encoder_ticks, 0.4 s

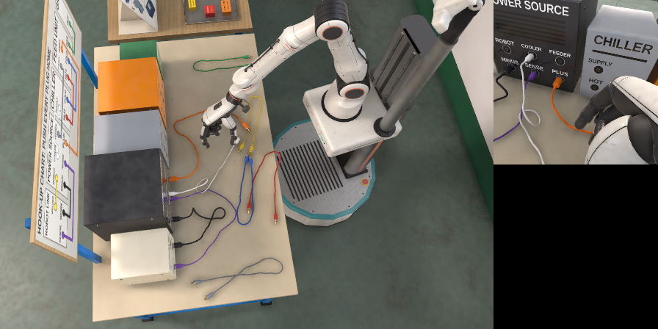R joints 19 19 129 -76 -30 103, 588 -17 122, 5 48 -88, 97 -22 -6, 55, tips 21 14 177, 21 118 178, 9 62 105, -14 57 94, -30 55 85. Torso joints 584. Base. Camera 763 695 1683, -15 -35 -93, -94 33 3
2260,2261,3521,1185,1705,3223,55,21,14,177,21,118,178,9,62,105,-14,57,94,-30,55,85,584,0,0,2048

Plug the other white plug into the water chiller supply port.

2318,2375,3344,887,1450,3357,55,21,14,177,22,119,178,9,62,105,-14,57,94,-31,55,85,584,0,0,2048
